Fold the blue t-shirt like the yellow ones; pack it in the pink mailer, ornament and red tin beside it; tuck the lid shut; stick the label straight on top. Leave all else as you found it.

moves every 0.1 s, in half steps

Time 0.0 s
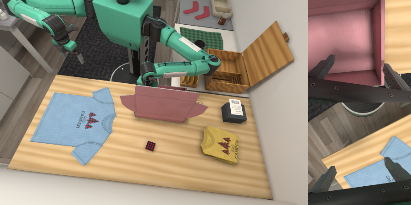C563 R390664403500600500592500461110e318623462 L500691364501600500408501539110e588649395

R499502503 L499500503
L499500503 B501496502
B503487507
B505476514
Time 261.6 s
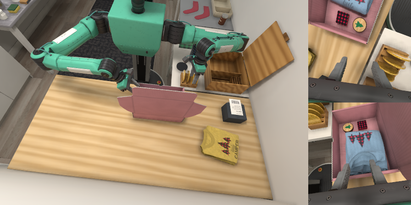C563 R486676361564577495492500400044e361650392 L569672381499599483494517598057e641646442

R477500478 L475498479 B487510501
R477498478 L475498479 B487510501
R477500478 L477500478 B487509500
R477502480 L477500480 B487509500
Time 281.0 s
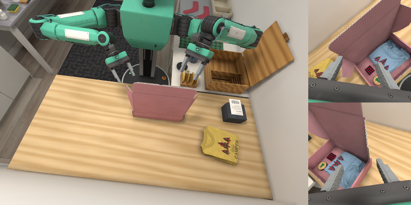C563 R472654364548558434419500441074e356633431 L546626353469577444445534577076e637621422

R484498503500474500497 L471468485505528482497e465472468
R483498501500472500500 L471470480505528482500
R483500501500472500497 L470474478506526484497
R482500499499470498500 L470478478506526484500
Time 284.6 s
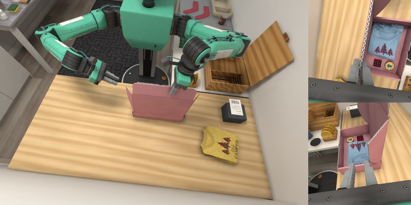C563 R460654359581558492490500400020e353649431 L527632333477596482509521597006e606614397

R497500503499500498497 L497500503
L497500503498500501503
R499500503500500500497
R499500503
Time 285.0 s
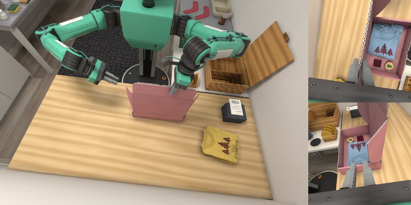C563 R460654359582557492490500400014e353649431 L527632333477596482509521597007e607614397

R499502503500500500497 L497500503496500500497
L498500505491500500500
R497500503500500500497 L498500510485500500500e518506509
Re513494485 L499500512481500502505e524506513
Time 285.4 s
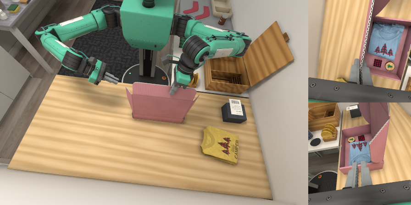C563 R460654359582557492490500400007e353649431 L527633333477594476509526596003e609614398

R497498503500500500497 L500500513477500502500
L498500514472500502497
R498502501 L500502513470500503500
L500502513470500503504
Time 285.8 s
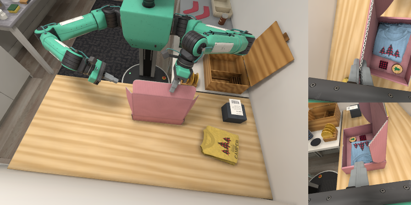C563 R460654359581557492490500400000e353648431 L527633336476588460508543590004e615615402

L498502514470502503500
L498502514470502503497
L498504514470500503500
L498504514470500503497
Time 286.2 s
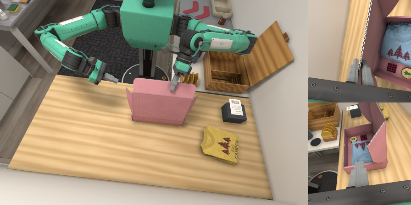C563 R460654359581557492491500400000e353648431 L527634338474577442507561579007e622618406

L500504513470500503500
L500506513470500503500e529520520
L498506514470500503500
L498506514470502503500
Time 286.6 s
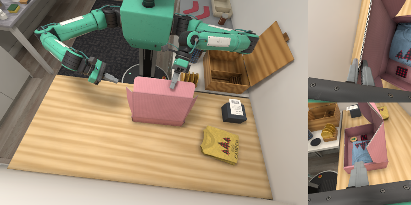C563 R460654359582557492491500400000e353648431 L528635341473563428506576565008e627620410

L499508512470502503500
L499508512470500503500
L497508512470500503500
L499508512470500503500
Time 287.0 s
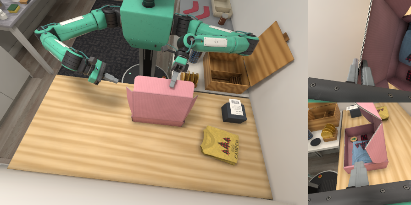C563 R460654359581557492490500400000e353648431 L528637343472547416504588547008e631625413

L498508510470500503500
L497508508470502503500
L497508508472502502500
L498506510472500502500
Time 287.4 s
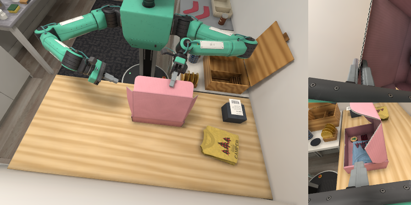C563 R460654359581557492490500400000e353648431 L528639344470528409503596529008e633631414

L497504508470500503500
L497504508470500503500e511534506
L497506508470500503500
L497506508470500503500
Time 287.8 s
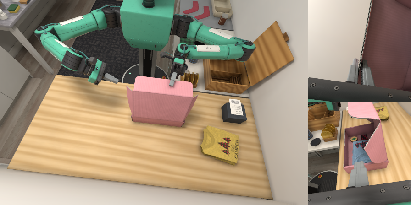C563 R460654359581557492490500400000e353648431 L528640346470508405501600509008e635637414

L499514507470500503500
L498526505470500503515
L496540506477500502500
L497554503487500501521
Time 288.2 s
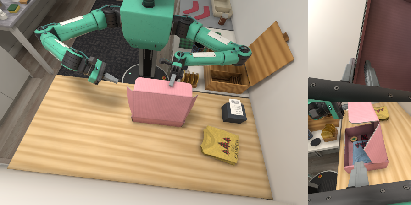C563 R460654359581557492490500400000e353648431 L528645347470490405499599489024e635646413

L495554498494500501500e500534500
L497548493496500500503e500522500
L496540491e501522502
L495530489e501520502
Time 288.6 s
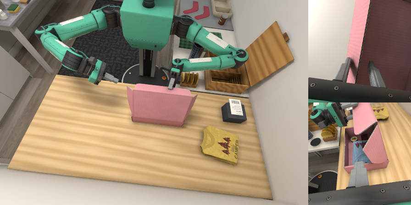C563 R460654359581557492490500400000e353648431 L528654346470485406498599485039e634652412

L496520491e501510502
Le503500503
hold
hold
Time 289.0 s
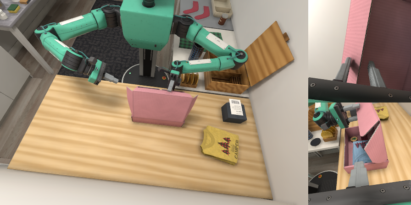C563 R460654359581557492490500400000e353648431 L528656344470485406499599484039e634652412

L499494503507500501500
L501482506510502502508
L503470512513502505500
L508462516517502508507
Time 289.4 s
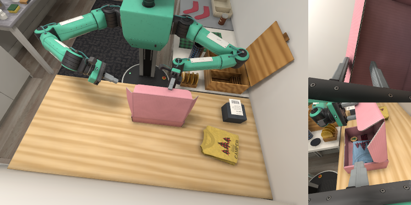C563 R460654359581557492490500400000e353648431 L529653345469490405496599490047e635650413

L514460525523504511500
L517462532528506513503
L520470535529506515500
L520478533529506515500
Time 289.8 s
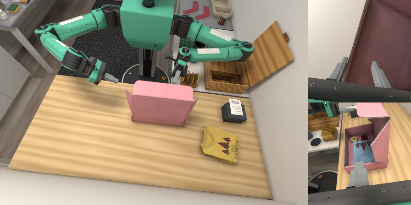C563 R460654359582557492491500400000e353648431 L533645351466505406487599510054e641643421

L522488528528506513500
L523496520530506513497
L527502516531506514500
L532504512531506514494
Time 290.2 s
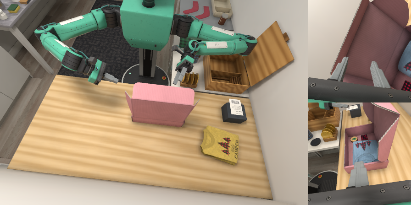C563 R460654359582557492490500400000e353648431 L538644355461522411478592532051e647641432

L536504512528506513500
L536504512528506513492
L537506509531506514500
L538504507531506514492
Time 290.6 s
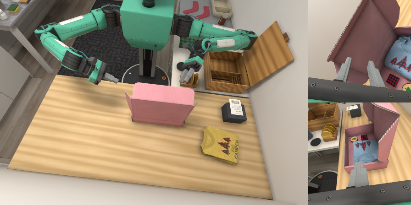C563 R460654359581557492491500400000e353648431 L547646357454536419470580553037e652642444

L540504506529506515500
L539504504529506515493
L538506502529506515500
L538508500529506515492
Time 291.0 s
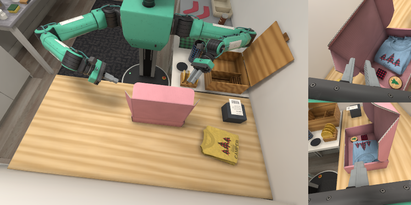C563 R460654359581557492490500400000e353648431 L556647358445547431465562570022e655645453

L540510495531506514500
L542512491531506514494
L540516486528506513500
L536518483528506513497
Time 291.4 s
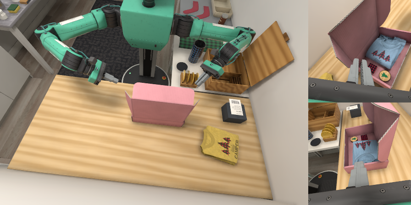C563 R460654359581557492490500400000e353648431 L566649355437554445463541583007e656646456

L533520480531506514500
L527520477531506514500
L516524468528506513500
L508526461526506512500
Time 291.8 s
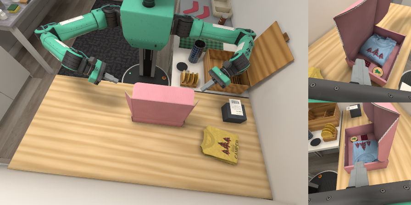C563 R460654359581557492490500400000e353648431 L572654349428558461464517592000e654645450

L500524458522504510500e480486443
L497518460517502508500
L496510469511502506500
L494510478508502503500
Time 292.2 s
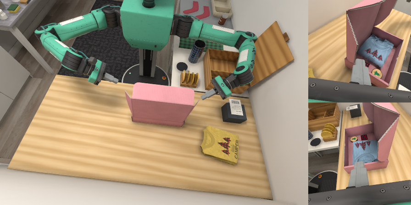C563 R460654359581557492490500400000e353648431 L572658340423557471466502594000e651643441

L498506490
L497502499
hold
hold
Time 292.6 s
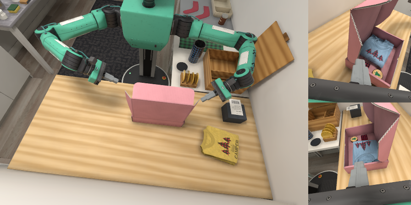C563 R460654359581557492491500400000e353648431 L572659339423557472467500594000e650643439

R497502497499504498500 L498496501
R497502488500510500500 L501496497
R496504482500516500500 L501494493
R498504477500520500500 L502494490
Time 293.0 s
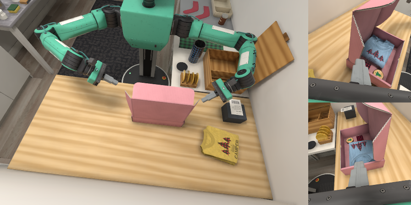C563 R460654355581557485482500402000e353648432 L573658337423558473467500594000e650643438

R496506469500526500500 L501492488
R499504465497530499500 L500492485
R503504463497530499500 L499492483
R505506463500528500500 L500492485
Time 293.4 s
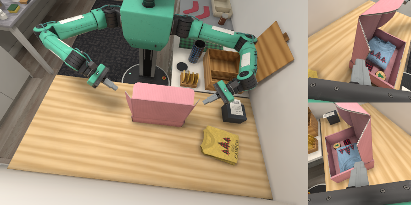C563 R460656347576557468461500408000e353645432 L573657333423557473467500594000e649642435

R508504465500524500500 L500492485
R510502469500520500500 L497494484
R516504473500514500500 L491496484
R520502477 L485496487
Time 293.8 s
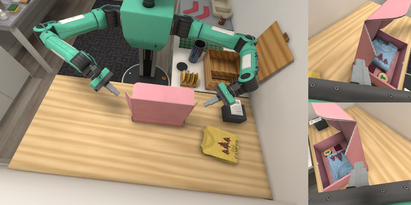C563 R463656340571557459450500413000e356642428 L572656329423558473467500594000e647641432

R524500485500502500500 L475498489
R526498490e532488465 L467498495
R528500494 L463498502
R532500498 L462498504
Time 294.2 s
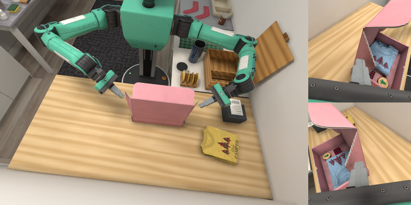C563 R470656337571557459450500414000e360640424 L566655328423558472467501594000e645640428

R532500503 L462500509
R532500507 L464500512
R530502513 L466500518e493494490
R530504517 L471502522
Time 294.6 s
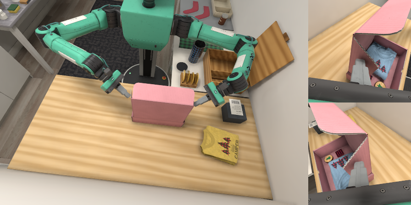C563 R477656338571557459450500414000e364638420 L559656330423558472467501594000e644639427

R518508525 L480508529
R508512532 L491510533501500502500
R503514534 L499514536
R503516534 L499514536
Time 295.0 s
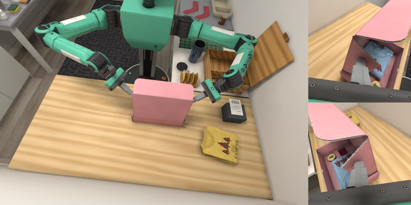C563 R479659344571557459449500414000e363638421 L558658337423557472466500594000e647641431

R503518534 L498516534
R503520534 L498518534
R502520532 L500520533
R501520530 L501522530
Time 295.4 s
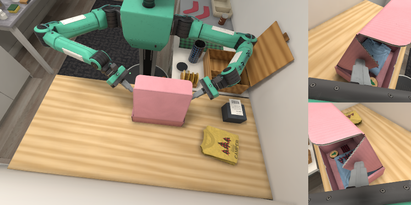C563 R480663351571557458449500414000e360639424 L558662343423557472466500594000e649643437

R501522530 L501522530
R501524530 L498522529
R502526528e506500493 L498524529
R501526526e508504490 L499526527
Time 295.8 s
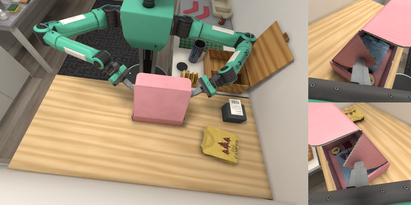C563 R480668356571557458449500414000e358640426 L559667349423557472466500594000e652645442

R500524524e507506490 L500524524
R501522522e509512487 L498518519
R500516513e511510486 L498516514
R500510509 L499510512
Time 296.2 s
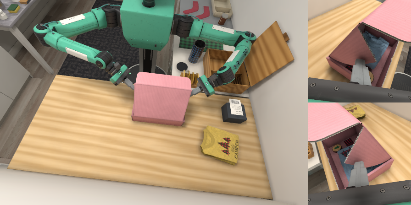C563 R481672360571557459449500414000e357641427 L559671352423557472466500594000e653646445

R499508507 L499506507
hold
hold
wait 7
R498500501
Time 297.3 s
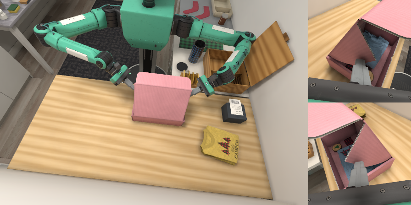C563 R481672360571557459449500414000e357641427 L559672353423557472466500594000e653646446

R497498499500498500508 L496498502
R496496495497496499500 L496496500
R497496493497494499513 L496494500
R495494489497494499500 L497494499
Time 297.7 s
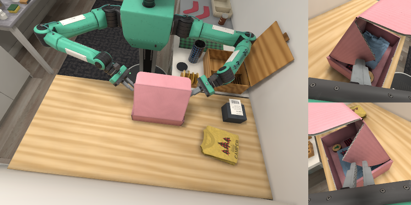C563 R480672359572557460452499412014e357642427 L559671352423557472466500594000e653646445

R496492486497492497510 L497492497
R495492485497490497500 L496492495
R494492483497490499510 L496490495
R494490478497488499500 L497490495
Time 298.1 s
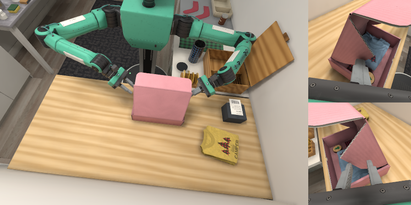C563 R480670355575555464458498409034e358644426 L559669351423557473466500594000e652646444

R495490480497488499511 L497490493
R497488479497488497500 L495490494
R496488478497488497510 L495490494
R497492479497488497500 L495490494
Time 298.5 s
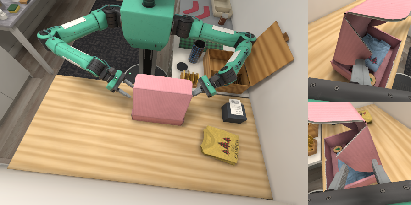C563 R479667350579554470467497406055e360648424 L559667349423557472466500594000e652645442

R498492481497488497510 L496492495
R498494486497488497500 L497496499
R499496489497488497507
R500498491497490497500
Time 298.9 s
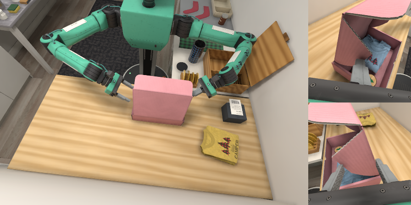C563 R479666346583552477476495403072e362652421 L559666348423557473466500594000e651645441

R500500491497492499505
R499498494497494499500
R500500496499494498500
R499500498499496498500
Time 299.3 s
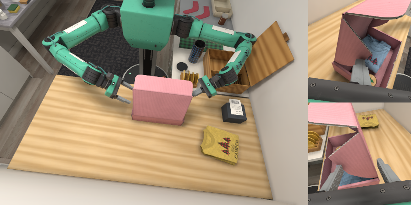C563 R479666344584551481482494402077e364654419 L559666348423557472466500594000e651645441

hold
hold
R499500503500500500503
hold
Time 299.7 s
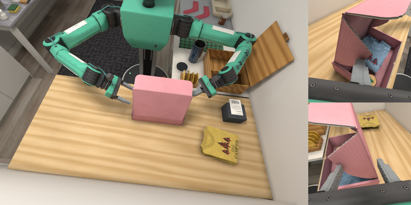C563 R479666344584550482482494402080e364654419 L559666348423557472466500594000e651645441

hold
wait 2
R499500503500498500500
R501500502499496498500
R501500502499494498500
